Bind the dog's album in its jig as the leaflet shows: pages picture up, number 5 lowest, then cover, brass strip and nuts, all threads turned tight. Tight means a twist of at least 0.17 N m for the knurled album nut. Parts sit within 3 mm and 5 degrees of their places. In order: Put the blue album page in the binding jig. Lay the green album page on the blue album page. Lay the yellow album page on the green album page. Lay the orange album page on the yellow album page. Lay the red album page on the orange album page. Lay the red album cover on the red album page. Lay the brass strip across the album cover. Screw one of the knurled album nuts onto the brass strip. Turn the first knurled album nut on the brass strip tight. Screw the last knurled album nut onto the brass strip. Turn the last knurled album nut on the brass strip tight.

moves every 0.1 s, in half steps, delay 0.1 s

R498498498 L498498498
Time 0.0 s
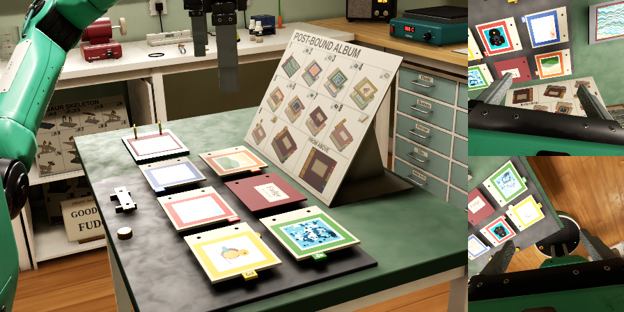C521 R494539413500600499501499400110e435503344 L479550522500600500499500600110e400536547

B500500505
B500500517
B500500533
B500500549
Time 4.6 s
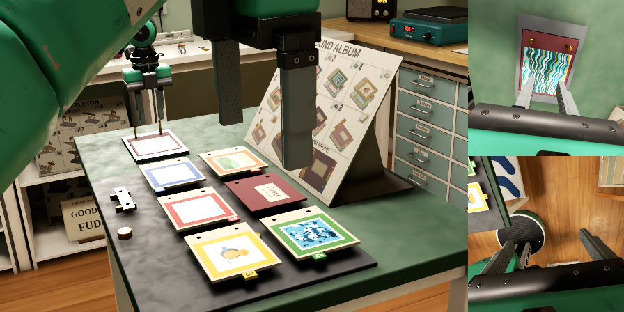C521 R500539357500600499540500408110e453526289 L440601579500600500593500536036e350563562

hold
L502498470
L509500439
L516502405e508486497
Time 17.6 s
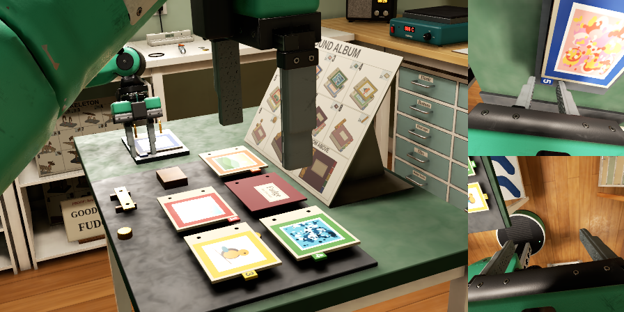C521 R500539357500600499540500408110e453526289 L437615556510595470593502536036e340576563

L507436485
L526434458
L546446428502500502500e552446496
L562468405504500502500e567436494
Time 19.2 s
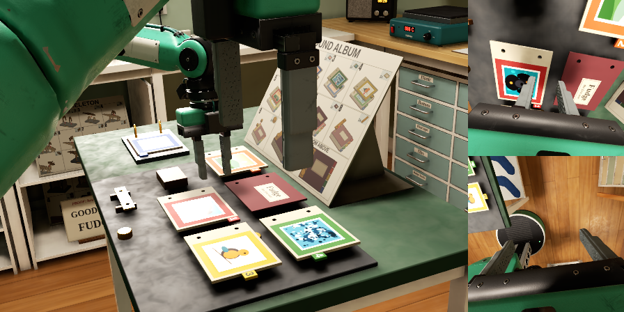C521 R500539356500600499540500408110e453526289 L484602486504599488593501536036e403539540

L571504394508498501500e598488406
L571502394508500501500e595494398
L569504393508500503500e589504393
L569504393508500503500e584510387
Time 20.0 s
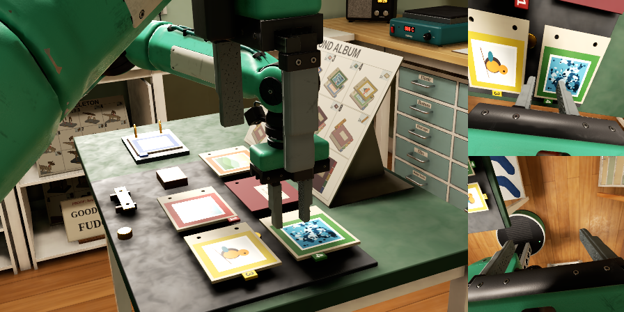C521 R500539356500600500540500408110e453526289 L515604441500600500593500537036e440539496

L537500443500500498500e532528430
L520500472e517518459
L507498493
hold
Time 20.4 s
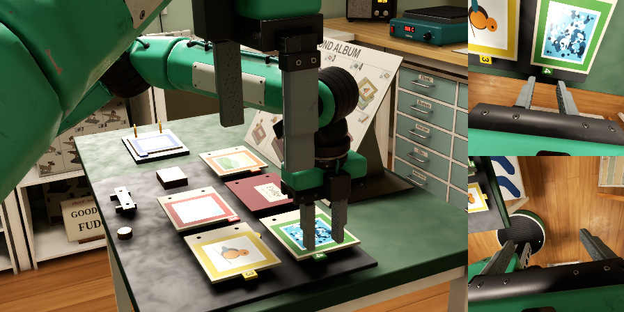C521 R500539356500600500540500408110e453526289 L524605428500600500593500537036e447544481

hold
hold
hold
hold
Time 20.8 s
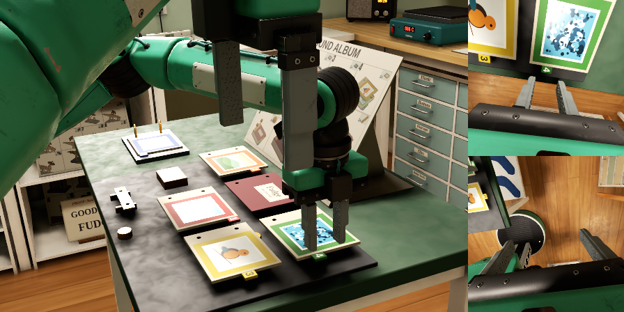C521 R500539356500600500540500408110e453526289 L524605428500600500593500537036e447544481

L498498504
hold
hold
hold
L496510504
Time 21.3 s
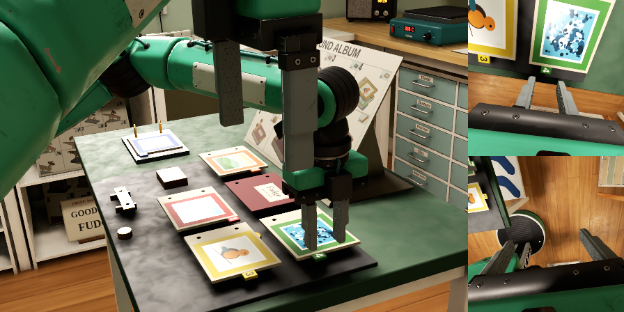C521 R500539356500600500540500408110e453526289 L524605428500600500593500537036e447544481

L495522508
L495530510
L495532508
L496528504
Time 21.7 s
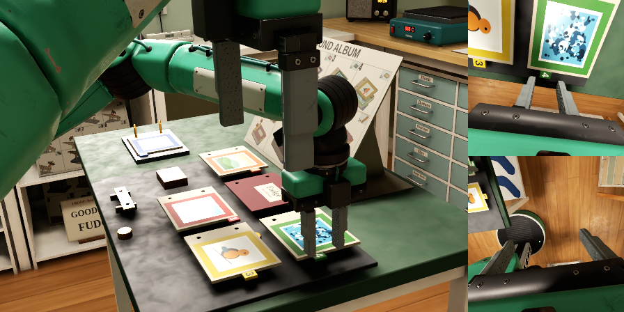C521 R500539356500600500540500408110e453526289 L524609430500600500593500537036e448545483

L496518502
L496508502
hold
hold
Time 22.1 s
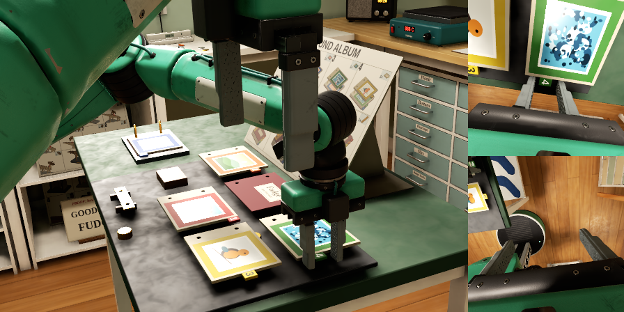C521 R500539356500600500540500408110e453526289 L524613430500600500593500537036e449547484

hold
L498498500500500500464
hold
hold
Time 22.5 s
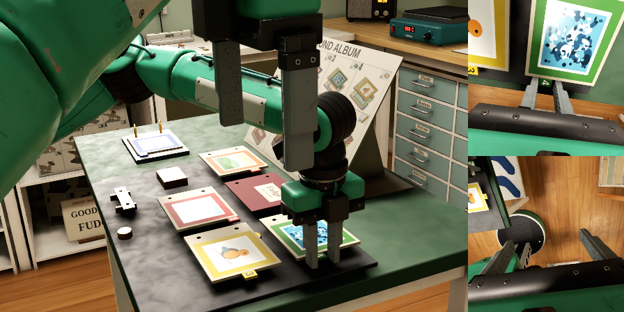C521 R500539356500600500540500408110e453526289 L524614430500600500593500537019e449547484

hold
L496486506
L491466511e492482501
L477458534e480470526
L456466567e465466563
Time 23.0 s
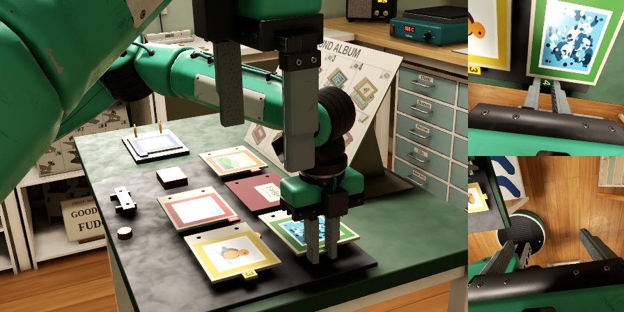C521 R500539356500600500540500408110e453526289 L523611431500600500593500537019e448545485

L440480595e452468592
L433490607502500502500e446474598
L429498610504500502500e442480594
L429502610506500502500e438484591
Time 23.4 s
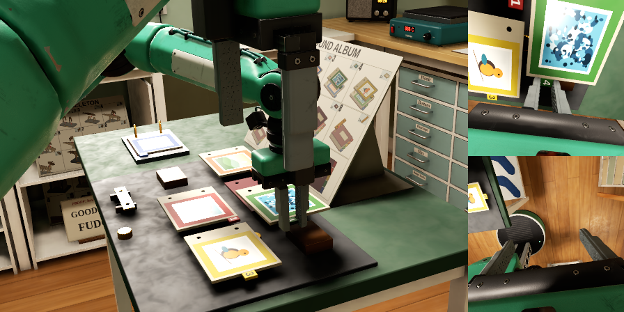C521 R500539357500600500540500408110e453526289 L512606448501600500593499537019e437538502

L428500612506500502500e435488587
L428500612e431492585
L428502612504500502500e427498580
L431500611504500502500e426502574
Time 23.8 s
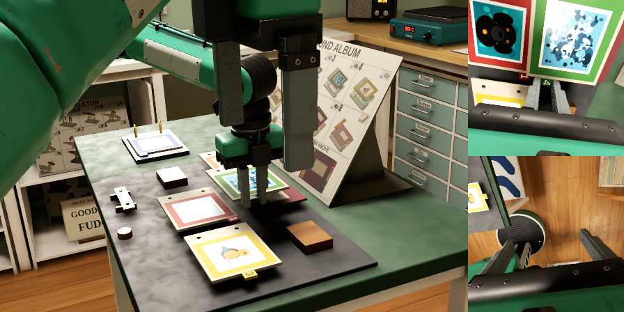C521 R500539356500600500540500408110e453526289 L498607471500600503593499537019e423535521

L430500613506500502500e422506570
L428500612506500502500e418510567
L428502612506500502500e416514563
L428502612e415518559
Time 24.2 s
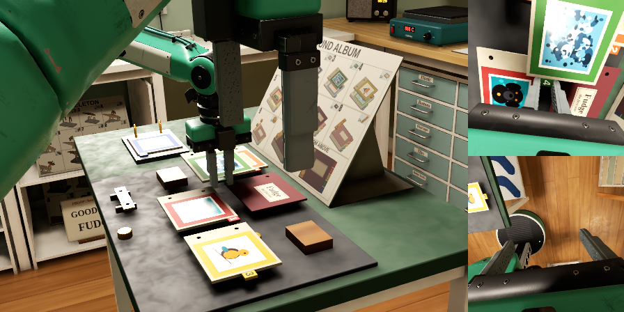C521 R500539356500600500540500408110e453526289 L483607494498600506593499537019e405536537

L431500611504500502500e413524555
L431500611506500502500e415548561
L431500611506500502500
L430502613
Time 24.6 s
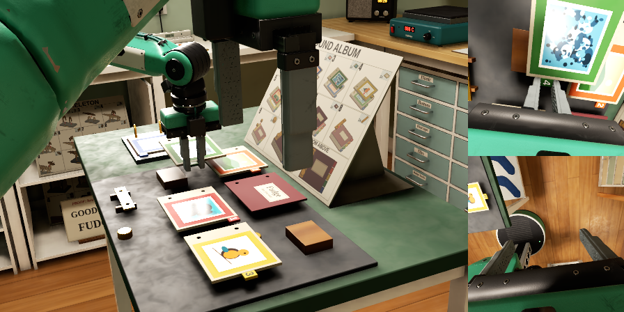C521 R500539356500600500540500408110e453526289 L469608517497600508593499536019e386542550

L431500611504500502500
L429500610506500502500e415538527
L433498607
L438498599
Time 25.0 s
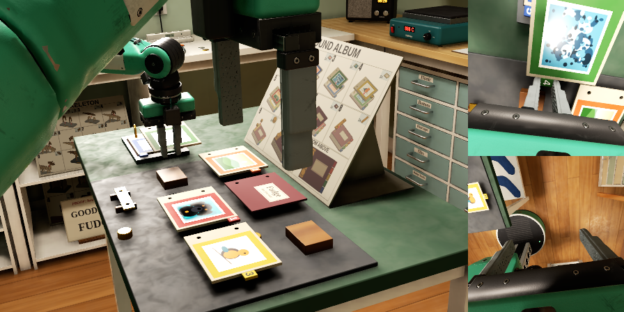C521 R500539357500600500540500408110e453526289 L454609540496599510593500536019e366552559

L449502582
L463510557
L479508530
L491504511
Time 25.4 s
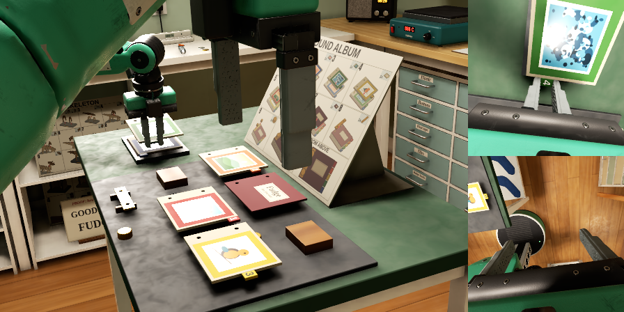C521 R500539357500600499540500408110e453526289 L443610557496599511593500536019e353561562

L498498502
hold
hold
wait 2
L500498496
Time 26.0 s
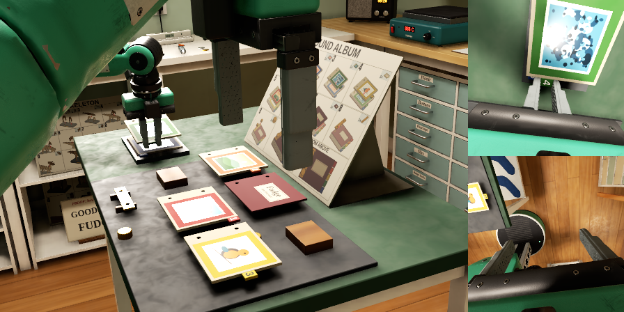C521 R500539357500600499540500408110e453526289 L442611559496599511593500537019e352562562

hold
hold
hold
L496490498492502497500
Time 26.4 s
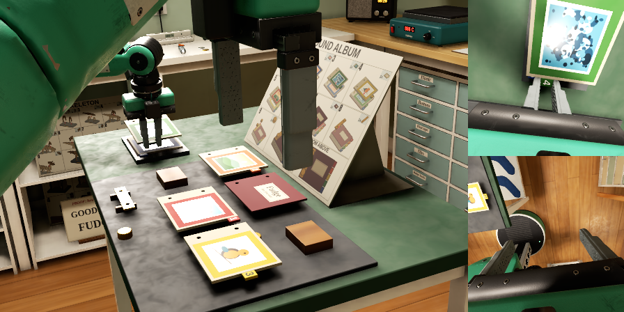C521 R500539357500600499540500408110e453526289 L442611559496599511593500536019e353562562

L494484498482504495500
L494482498479502492500
L498486500481500492500
L498490500485500493500
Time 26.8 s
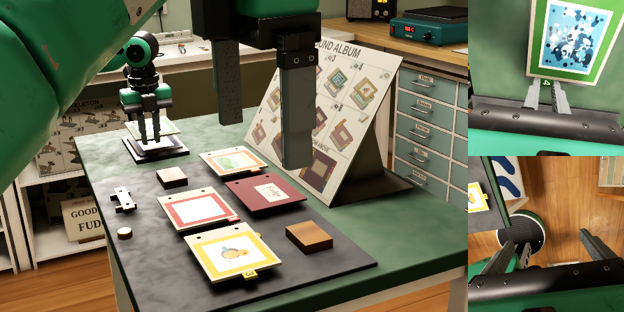C521 R500539357500600500540500408110e453526289 L442608558500600500594500535019e350564562

L498496502488500495500
L498500500
L500502498
L500502496
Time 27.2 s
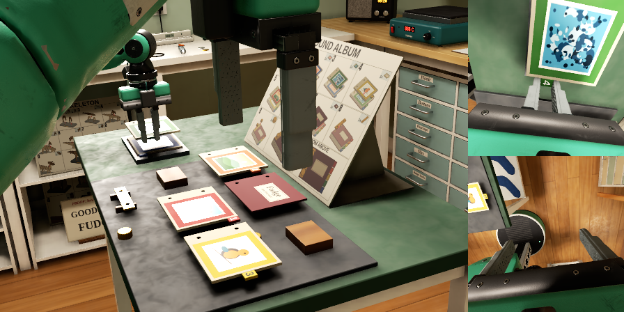C521 R500539357500600500539500408110e453526289 L442608558502600493594500535019e349566563

L500502496
L498504498
L498508500502500500500
L498514500
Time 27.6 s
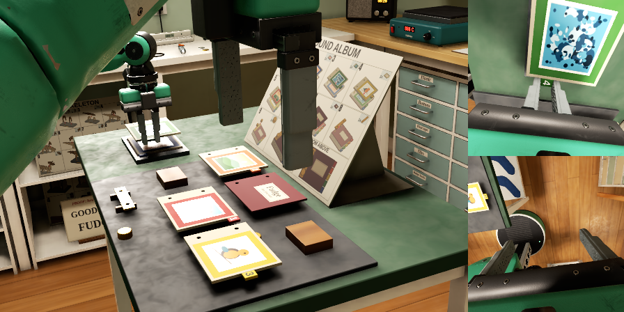C521 R500539357500600499540500408110e453526289 L442609558502600493594500535019e349566563

L498522500
L498526500
L498526500
L498518500
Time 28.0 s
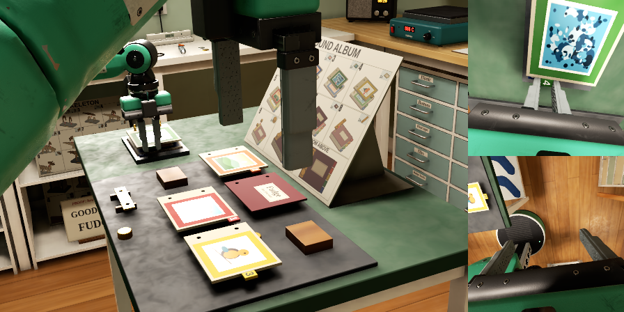C521 R500539357500600500540500408110e453526289 L442614558502600494594500535019e348568563

L498510500
hold
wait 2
L498504498498500500500
L498506498494500500500
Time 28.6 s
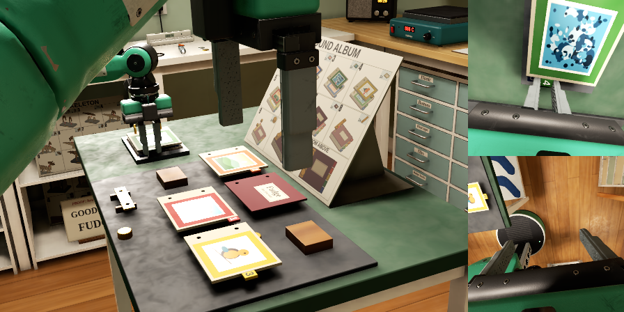C521 R500539356500600500540500408110e453526289 L442615558502600494594500535019e348569563

L498508498
L498510498
hold
hold
hold
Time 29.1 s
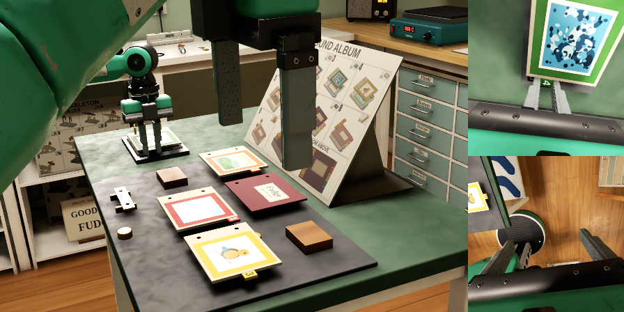C521 R500539356500600500540500408110e453526289 L442615558502600492594501535019e348569563

L498508498
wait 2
L500502498496498498500
L500496496492498497500
hold
L498496498
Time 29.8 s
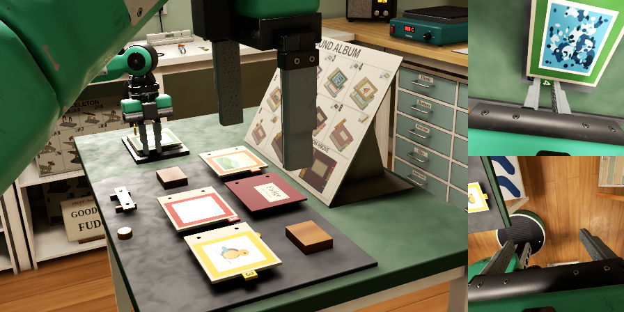C521 R500539357500600499540500408110e453526289 L442615558503599489593501536019e348569563

hold
hold
L500498498500500500517
hold
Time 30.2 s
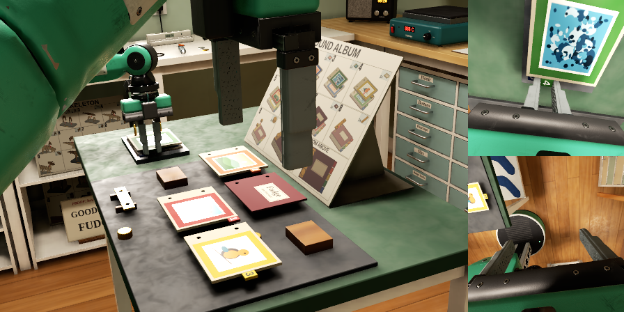C521 R500539357500600499540500408110e453526289 L442615558503599488593501536019e348570564

hold
hold
L498494498
L498480498
L498462498
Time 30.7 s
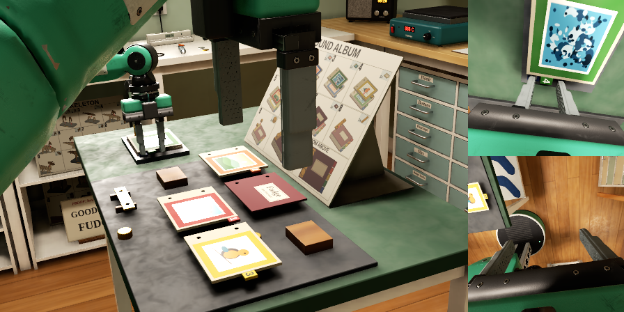C521 R500539357500600499540500408110e453526289 L442615558503599488593501536036e348570563

L501444490
L508432475
L523438436e531460493
L539456399e547448488
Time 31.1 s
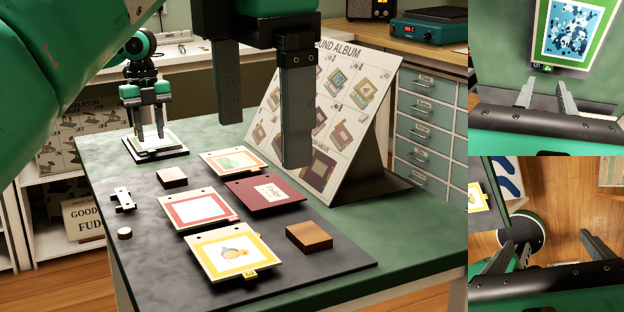C521 R500539357500600499540500408110e453526289 L443604556503599488593501536036e350566563

L546480379502500500500e559448487
L549494374504500500500e570450484
L549502372e578450478
L549504372502500500500e585450473
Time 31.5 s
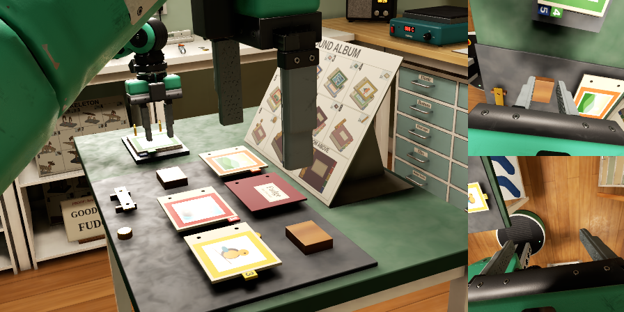C521 R500539357500600499540500408110e453526289 L452599533503599490593501536036e361555560

L549504372502498500500e591448465
L547504371502498500500e596450458
L549504372502500500500e601452448
L549504372502500500500e603456440
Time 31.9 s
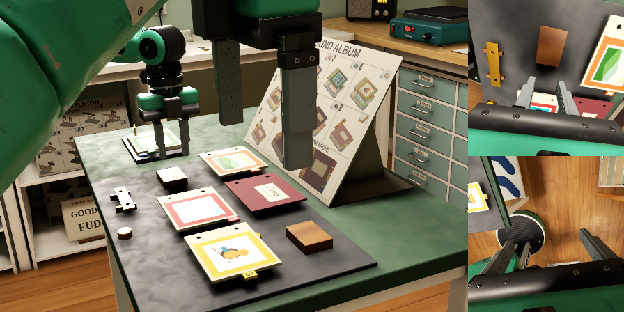C521 R500539357500600499540500408110e453526289 L463599506502600493593500537036e380544553

L549504374502500500500e602460432
L549502372502500500500e603464424
L549502372502500500500e601470418
L549504372502500500500e600476410
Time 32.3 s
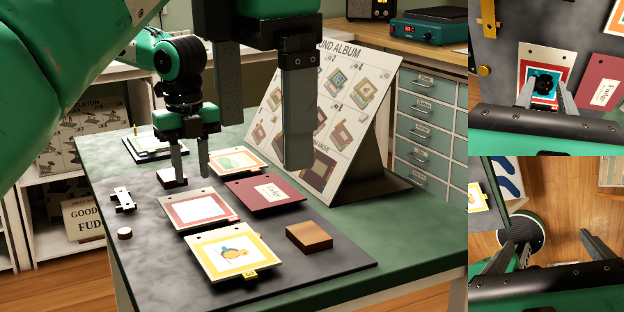C521 R500539356500600500540500408110e453526289 L474600480501600495593500537036e400535539

L551504374502500500500e594482405
L549502374502500500500e589488399
L549502372502500500500e585494393
L549504374502500498500e577502390
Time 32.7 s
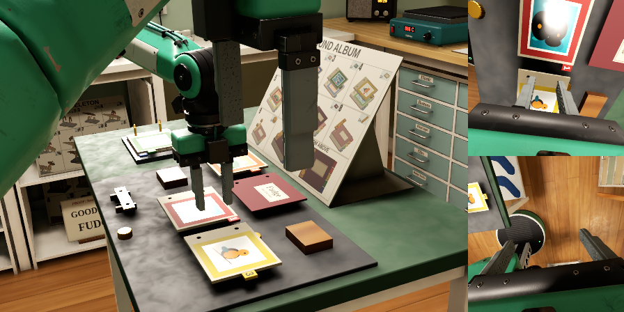C521 R500539356500600500540500408110e453526289 L485601453500600498593501537036e420530519

L548504378e569508389
L544502387500500498500e559512397
L534500410e545514417
L523500440e531514442
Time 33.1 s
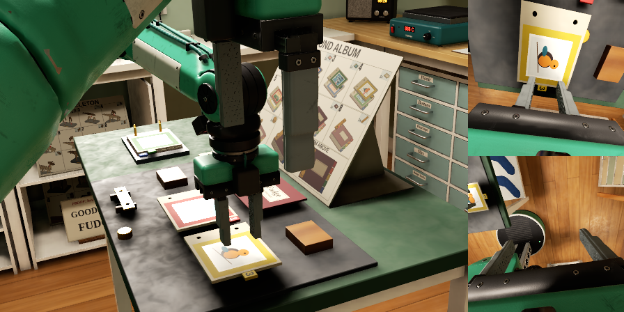C521 R500539356500600500540500408110e453526289 L495602427500600500593500537036e435531496

L512500471e516510471
hold
hold
hold
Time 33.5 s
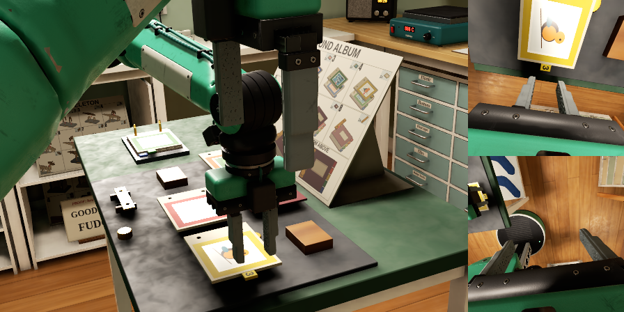C521 R500539356500600500540500408110e453526289 L499602418500600500593500537036e438532488

hold
hold
hold
L498498504
hold
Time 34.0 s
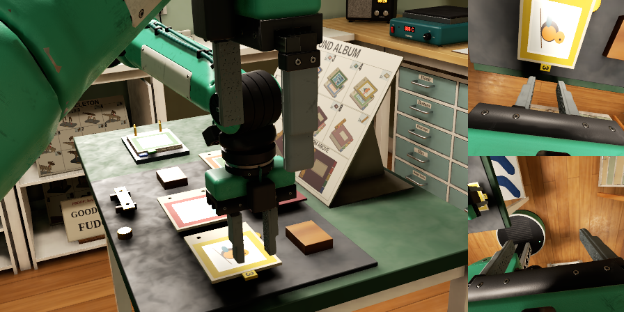C521 R500539356500600500540500408110e453526289 L499602418501600499593500537036e438532488

hold
hold
L494512503
L489526507502500502500
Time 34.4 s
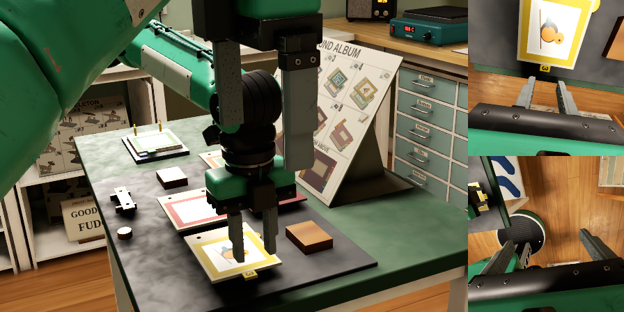C521 R500539356500600500540500408110e453526289 L499602419501600499593500537036e438532489

L489536509
L491540507e508512503
L494532505
L494522501
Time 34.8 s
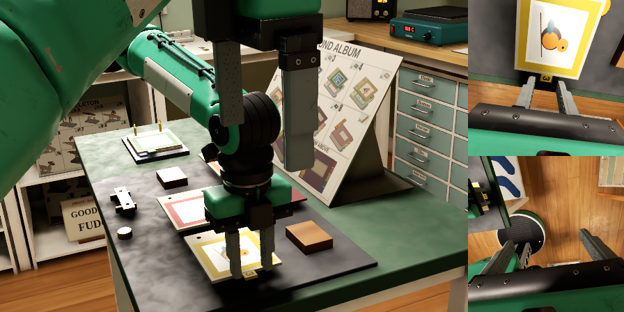C521 R500539356500600500540500408110e453526289 L497610420500600500593500537036e440535490

L498510502
hold
L498498502
hold
L498498500500500500464
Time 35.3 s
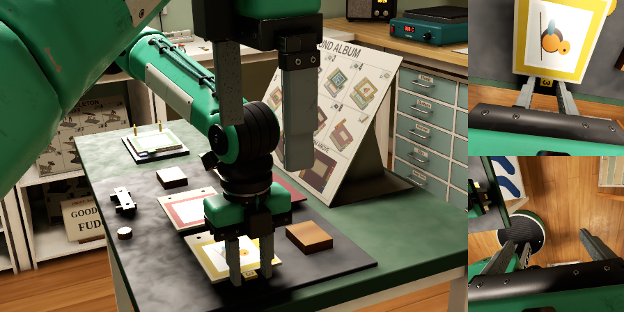C521 R500539356500600500540500408110e453526289 L497612420500600500593500537036e440535490

hold
hold
hold
L496494502
L495478510
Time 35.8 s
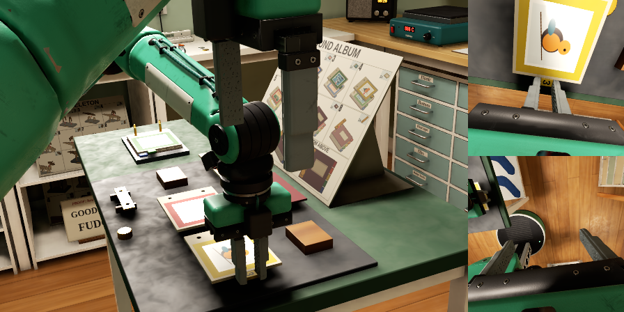C521 R500539356500600500540500408110e453526289 L497612420500600500593500537019e440536490

L490460521
L479460554e470480544
L467472588e456480571
L461486611502500500500e449488588
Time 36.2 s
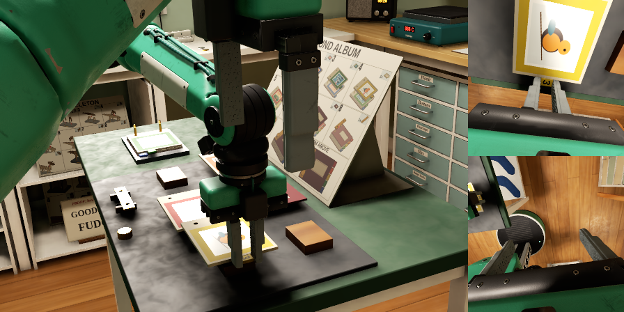C521 R500539356500600500540500408110e453526289 L495607425500600500593500537019e437533495

L458496619504500502500e446496590
L456500621e443500588
L456500621504500502500e439502585
L456500621506500502500e435506581
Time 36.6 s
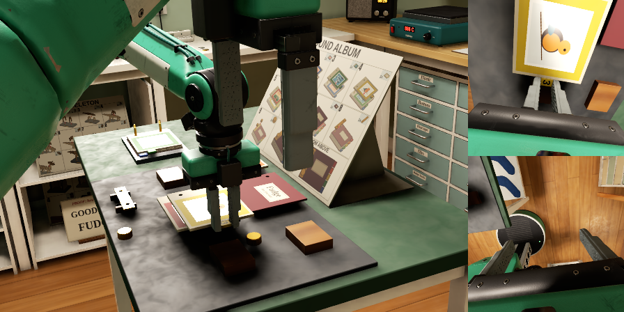C521 R500539356500600500540500408110e453526289 L487605449499600501593500537019e424531514

L456500621506500502500e433510577
L456502621506500502500e430514574
L456500621e428518570
L456502621504500502500e426522566
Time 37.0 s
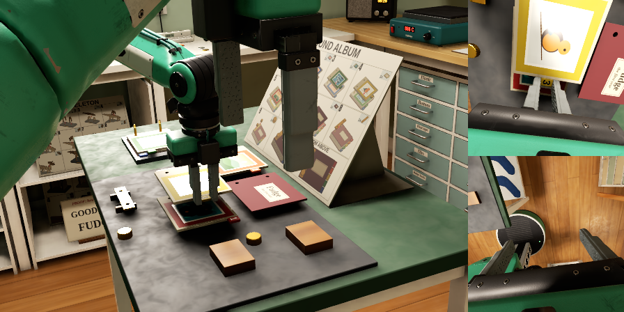C521 R500539356500600500540500408110e453526289 L477606474498600504593500537019e409533531

L456500621506500502500e425524560
L458500621e423528556
L458500621506500502500e423530552
L458500621506500502500e426532546
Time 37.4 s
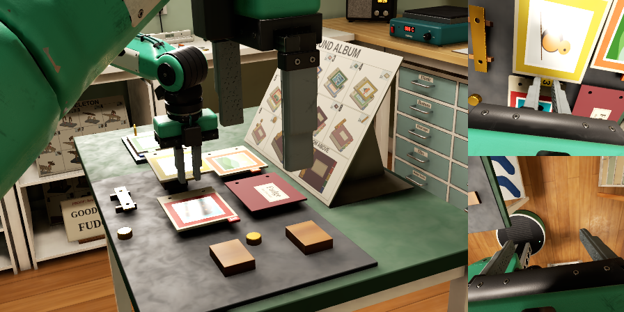C521 R500539356500600500540500408110e453526289 L468607500497600506593501537019e392538545

L458502621506500502500e426532540
L458502621e427536536
L456500621506500500500e431550538
L456500619e437562537
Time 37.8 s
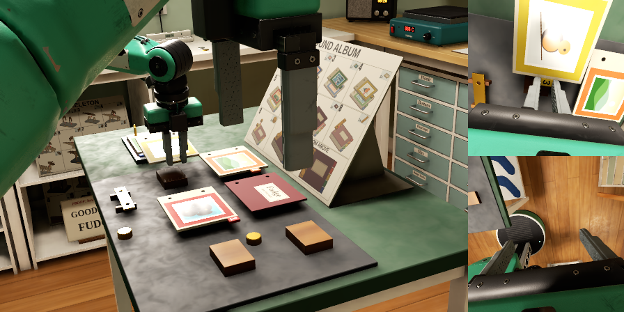C521 R500539356500600500540500408110e453526289 L459607525496600509593501536019e376545554

L458500619504500502500e442552527
L460498615e448540518
L466498599e457530512
L474504572e473522508
